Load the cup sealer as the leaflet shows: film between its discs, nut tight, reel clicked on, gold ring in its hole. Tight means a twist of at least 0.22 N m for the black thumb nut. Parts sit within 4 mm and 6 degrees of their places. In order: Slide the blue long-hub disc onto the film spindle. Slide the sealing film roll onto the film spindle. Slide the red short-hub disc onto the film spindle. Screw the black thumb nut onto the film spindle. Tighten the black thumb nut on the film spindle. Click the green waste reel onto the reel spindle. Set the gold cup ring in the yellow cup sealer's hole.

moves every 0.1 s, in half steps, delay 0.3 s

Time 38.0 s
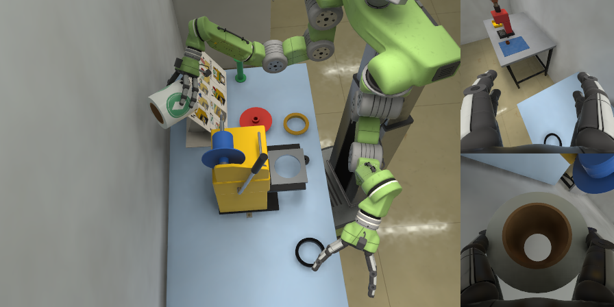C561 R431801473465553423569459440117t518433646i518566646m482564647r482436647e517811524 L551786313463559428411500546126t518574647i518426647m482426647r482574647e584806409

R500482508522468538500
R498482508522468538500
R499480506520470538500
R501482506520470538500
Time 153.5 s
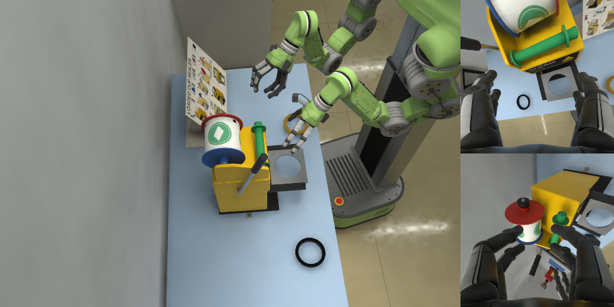C561 R505795474444568453576565504044t518470646i518530647m482530647r482470647e568821525 L530818445445583490534534588126t518574647i518426647m482426647r482574647e621820452

L518572577508546494500
L518572577508546494500
L518574577510546494500
L519574573510542494500
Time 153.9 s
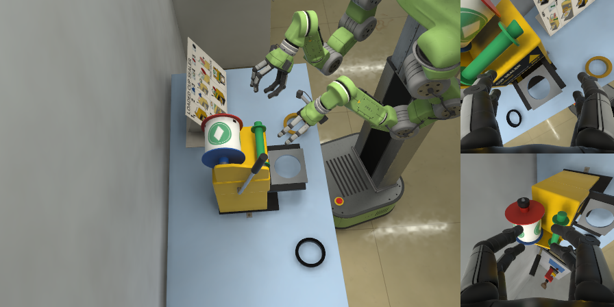C561 R505795474444568453576565504044t518470646i518530647m482530647r482470647e568821525 L534832460448585509560529575126t518574647i518426647m482426647r482574647e628826452

L521578567513532497500
L525582560518522500500
L529588550524510504500
R504498501 L531592543528500505500
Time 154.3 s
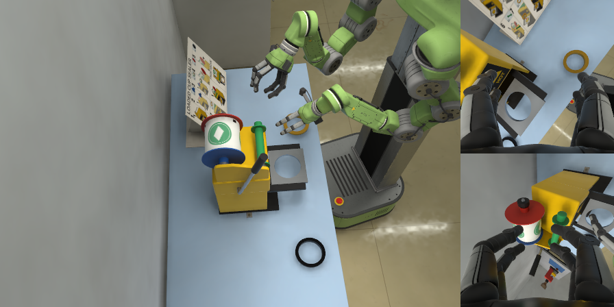C561 R505795474444568453576565504044t518470646i518530647m482530647r482470647e568820525 L537849476458586529582522553126t518574647i518426647m482426647r482574647e633830451

L533594541530496505500
L533594543530496505500
L533594543530494505500
L531594541530494505500
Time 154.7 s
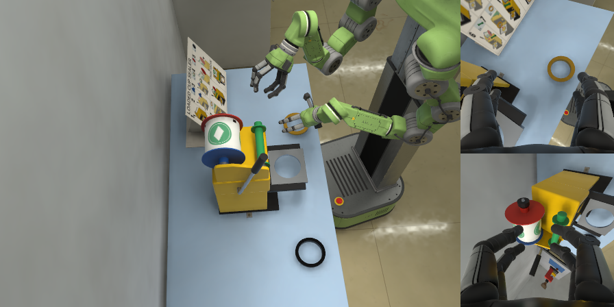C561 R505795474444568453576565504044t518470646i518530647m482530647r482470647e569820525 L544871489458577548584513552126t518574647i518426647m482426647r482574647e646833449

L530588536528494505500
L527578531526494504500
L519558523517494504500
L513536514512496503500
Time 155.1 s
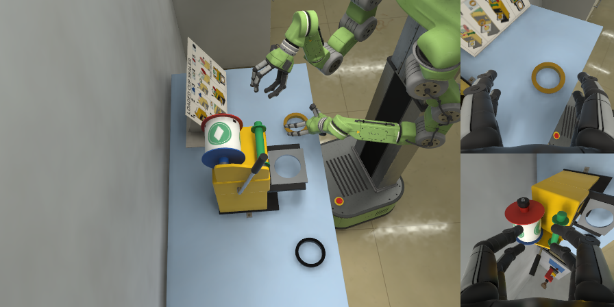C561 R505795474444568453576565504044t518470646i518530647m482530647r482470647e568820525 L551891499455565561582504557126t518574647i518426647m482426647r482574647e653834447

L507516506
hold
hold
hold
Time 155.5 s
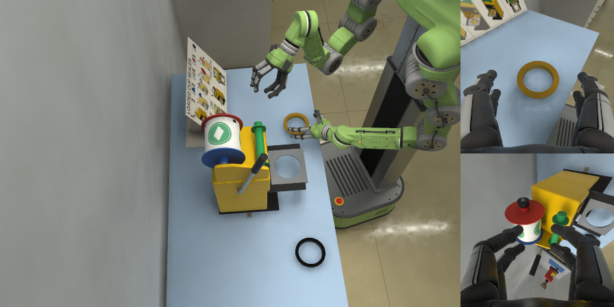C561 R505795474444568453576565504044t518470646i518530647m482530647r482470647e568820525 L553899502452558566581500559126t518574647i518426647m482426647r482574647e653835445

hold
hold
L502498500
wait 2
Re505496503 L496506509e486490499
L489514518
L481524528
L475532535
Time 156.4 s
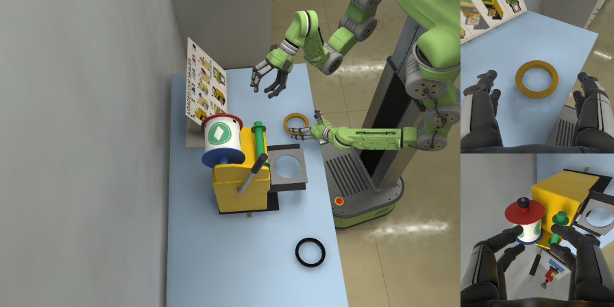C561 R505795474444568453576565504044t518470646i518530647m482530647r482470647e569820525 L553900503452558566581500559126t518574647i518426647m482426647r482574647e652834445

L475530537
L478528532
L484520525
L489514520
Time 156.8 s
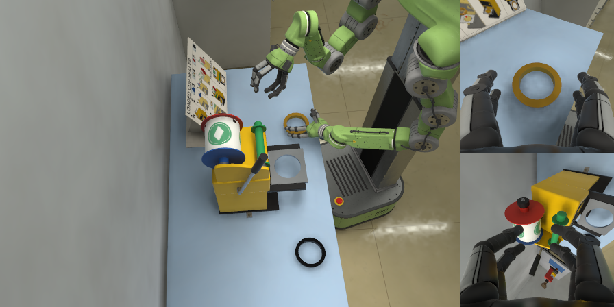C561 R505795474444568453576565504044t518470646i518530647m482530647r482470647e569820526 L548905509452558566581500559126t518574647i518426647m482426647r482574647e643837445

L495510513
L497504505
L500500502
L500500502501500502500
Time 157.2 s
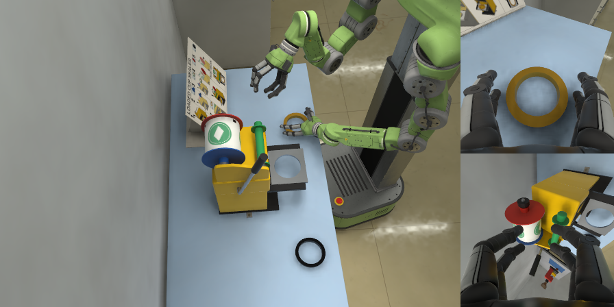C561 R505795474444568453576565504044t518470646i518530647m482530647r482470647e569820526 L545910514452558566581500559126t518574647i518426647m482426647r482574647e638838446

hold
L502498500500500500500
hold
hold
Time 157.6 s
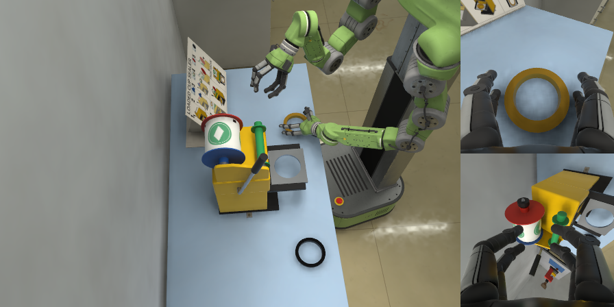C561 R505795474444568453576565504044t518470646i518530647m482530647r482470647e569820526 L544910515451557566581500559126t518574647i518426647m482426647r482574647e637838447

Lm500502499r500498499
Lm500508502r500492502
Lm500522505r500478505
Lm500522505r500478505
Lm500522503r500478503
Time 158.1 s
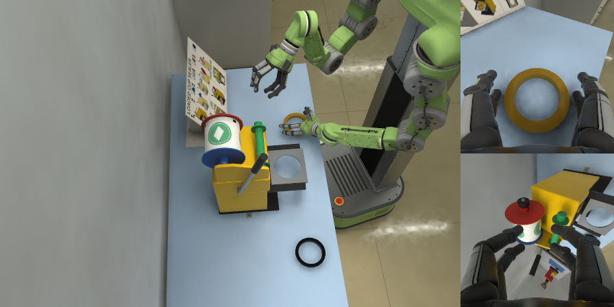C561 R505795474444568453576565504044t518470646i518530647m482530647r482470647e569820526 L544910515452557566581500559126t518574647i518426647m482429647r482571647e637838447

Lm500522503r500478503
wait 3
L500490500
L500480500
L500460500500498500500
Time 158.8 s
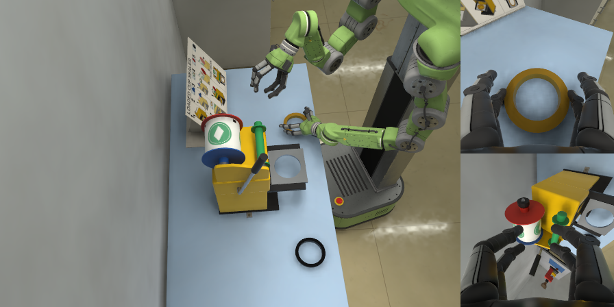C561 R505795474444568453576565504044t518470646i518530647m482530647r482470647e569820526 L544910515452557566581500559126t518574647i518426647m482437649r482563649e637838447

L501444496500496500500
L497432487500488502500
L491428477500480502500
L487424468500474500500
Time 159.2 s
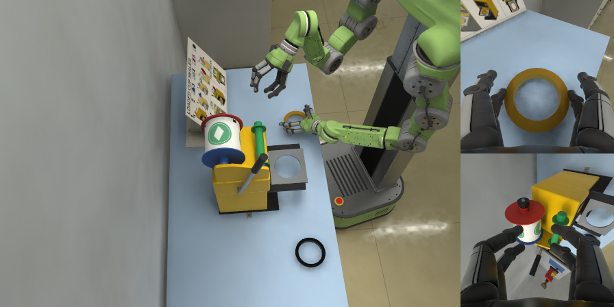C561 R505795474444568453576565504044t518470646i518530647m482530647r482470647e569820526 L544902514451557566580500560126t518574647i518426647m482437649r482563649e640837445

L483424461500468500500
L481426458500464502500
L481426458500464502500
L481424458500464502500
